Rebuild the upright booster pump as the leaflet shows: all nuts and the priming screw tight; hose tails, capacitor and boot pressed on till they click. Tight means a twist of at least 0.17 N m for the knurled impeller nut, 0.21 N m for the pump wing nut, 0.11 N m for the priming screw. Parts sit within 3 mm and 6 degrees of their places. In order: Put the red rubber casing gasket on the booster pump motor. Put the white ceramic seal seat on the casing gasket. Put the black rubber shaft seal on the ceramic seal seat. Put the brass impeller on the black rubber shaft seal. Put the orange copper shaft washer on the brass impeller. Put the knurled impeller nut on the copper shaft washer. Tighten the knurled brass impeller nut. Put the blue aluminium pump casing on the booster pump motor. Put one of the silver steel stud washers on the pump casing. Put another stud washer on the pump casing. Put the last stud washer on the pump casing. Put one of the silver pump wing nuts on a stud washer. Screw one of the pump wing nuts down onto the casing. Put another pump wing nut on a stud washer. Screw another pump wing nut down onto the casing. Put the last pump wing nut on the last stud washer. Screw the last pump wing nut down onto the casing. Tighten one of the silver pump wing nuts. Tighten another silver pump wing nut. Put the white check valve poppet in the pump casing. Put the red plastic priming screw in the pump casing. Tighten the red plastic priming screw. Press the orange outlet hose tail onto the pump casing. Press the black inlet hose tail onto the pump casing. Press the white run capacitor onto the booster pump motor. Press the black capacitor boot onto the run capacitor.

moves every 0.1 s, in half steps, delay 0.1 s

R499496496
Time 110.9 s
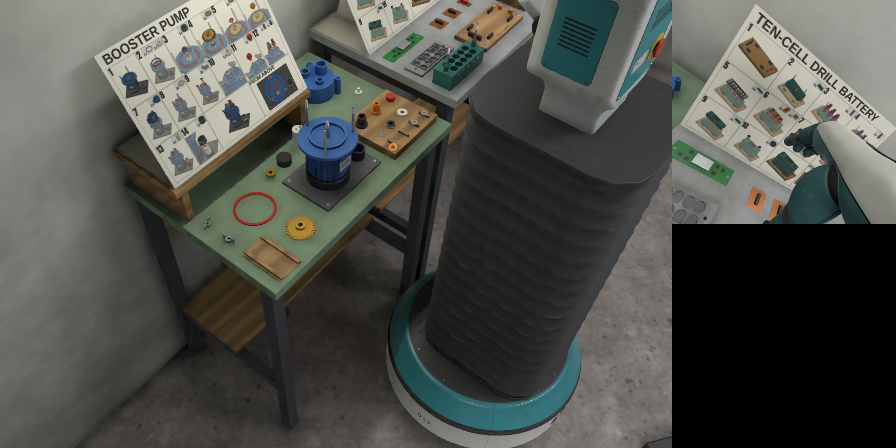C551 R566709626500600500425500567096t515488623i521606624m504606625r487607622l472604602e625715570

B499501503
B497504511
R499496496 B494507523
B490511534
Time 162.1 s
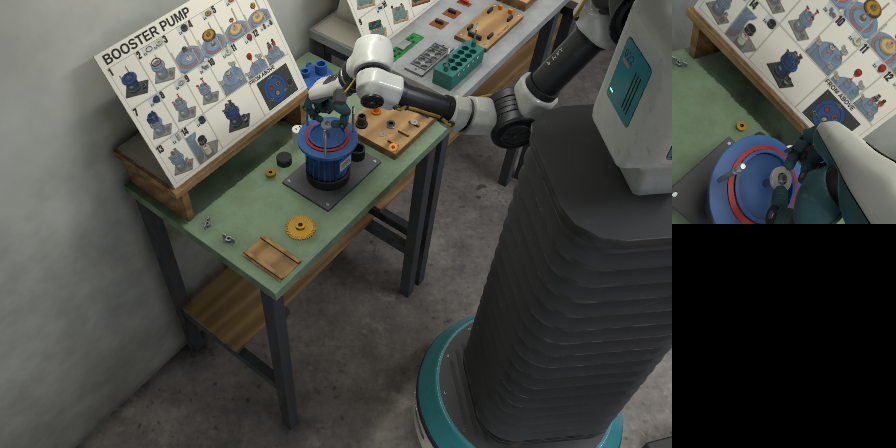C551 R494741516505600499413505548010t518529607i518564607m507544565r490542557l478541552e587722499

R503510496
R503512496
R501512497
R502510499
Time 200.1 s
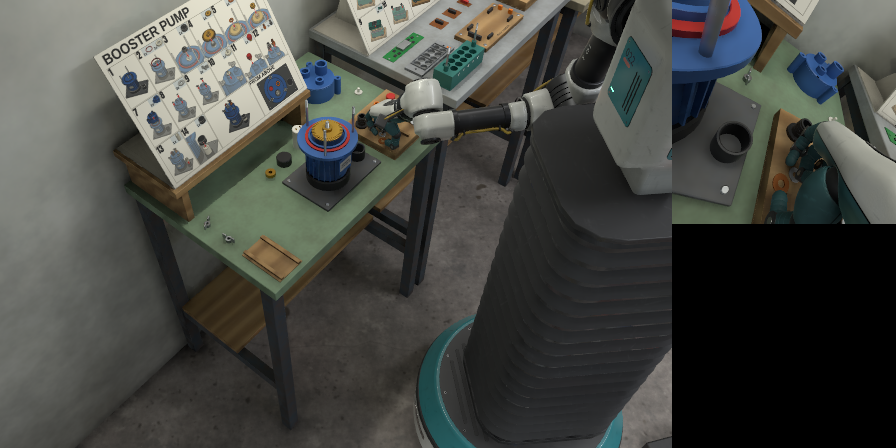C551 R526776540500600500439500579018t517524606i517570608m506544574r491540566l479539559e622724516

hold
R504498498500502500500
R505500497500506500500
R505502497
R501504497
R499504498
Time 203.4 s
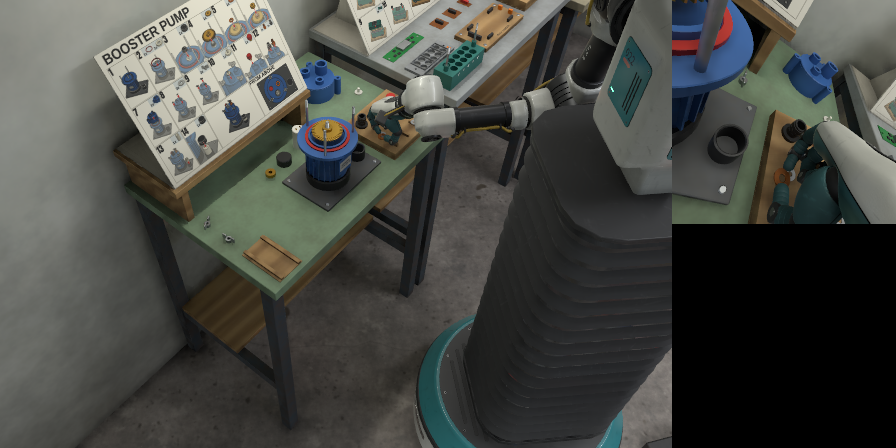C551 R527771539500600500441500580007t518531606i518563608m506544568r490542560l478540554e623724516

R469398476500490500500t500501500m500500501l501499501
R465388473500488500500
R462386470500486500500r500500501
R461384469502486499500m500500501l500500501
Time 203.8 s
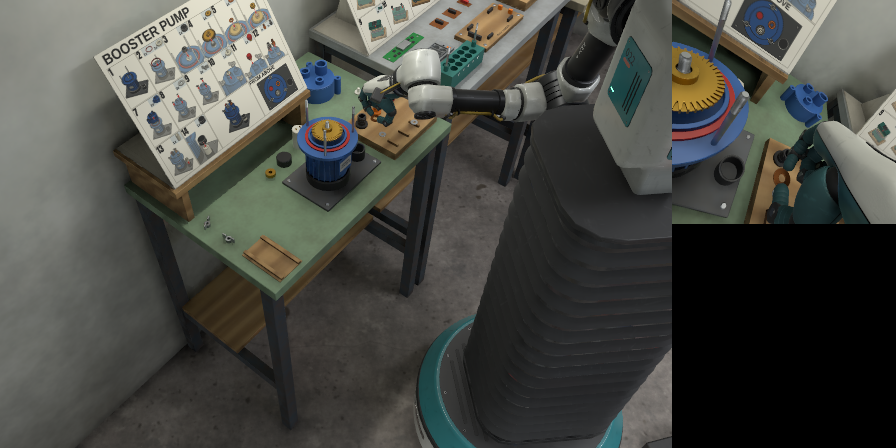C551 R521752535499600500435500576007t518531606i518562607m507544569r490541561l479540555e617724517

R457388466502486499500
R449398459500486500500
R438410451499486498500
R424438441499486498500
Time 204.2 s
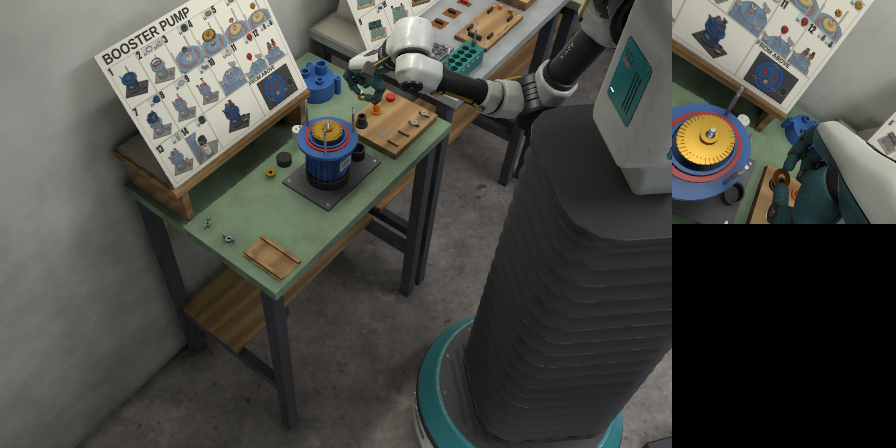C551 R512732529499600500428499570007t518531607i518562607m507544570r490541562l479540556e602723513

R413470433500488500500
R423512439500490500500
R442544454500492500500
R469556476500494500500
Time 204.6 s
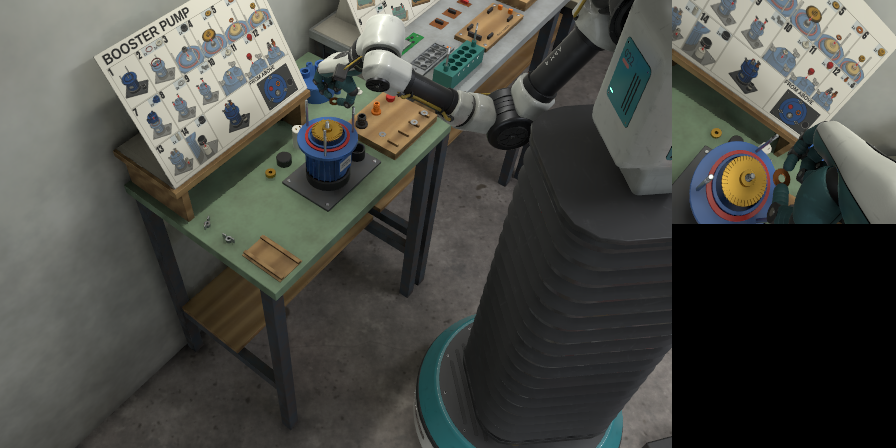C551 R497728517501600500423500564007t518531607i518562607m507544570r490541562l479540556e585721497

R488550490
R501530497
R504514498
hold
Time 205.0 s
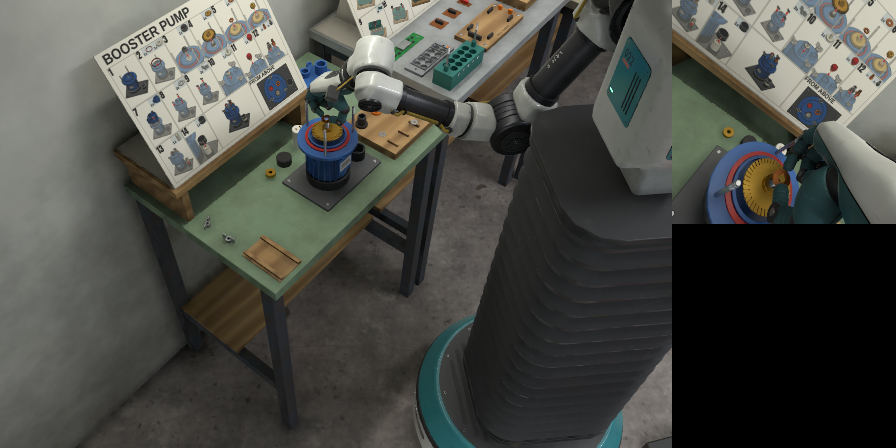C551 R494737515501600500422501563007t518531607i518562607m507544570r490541562l479540556e586721494

R501498497501500502500
R502496499
R502496499
hold
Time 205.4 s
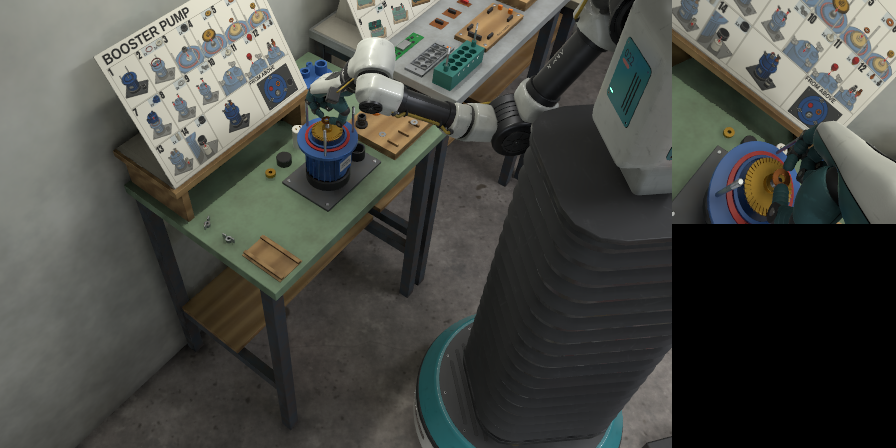C551 R494738515500600500422500563007t518531607i518562607m507544570r490541562l479540556e586722494

hold
R504496498
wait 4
R502500499
R503504501
